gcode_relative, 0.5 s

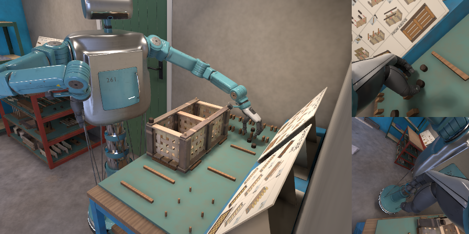R 332 -258 279, 0 0 -100, -97 25 0, 38, tips 15 20 124, 24 73 125, 6 73 126. L 546 527 70, 0 0 -100, -96 -26 0, 38, tips 15 -20 124, 24 -74 126, 6 -73 125. Base. Camera 1136 -449 655, -71 56 -43, 61 79 2

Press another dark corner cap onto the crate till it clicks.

T1 G91 G1 X0.0 Y0.0 Z0.0 A0.0 B0.0 C0.0 S38.2
T2 G91 G1 X-0.5 Y1.5 Z-25.6 A0.0 B0.0 C-0.5 S34.0
T2 M100 (thumb) -0.1 -3.2 0.0
T2 M100 (index) 0.7 2.3 -0.3
T2 M100 (middle) 0.0 2.9 0.0
